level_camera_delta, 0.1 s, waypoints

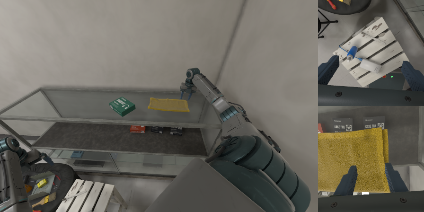R 205 510 743, -10 99 9, 99 11 -10, 48. L -626 627 252, 0 100 0, 75 0 67, 110. Camera 1617, 0 62 78, 100 0 0

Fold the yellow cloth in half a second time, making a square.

R508515502501499500496 L500500500500500500500
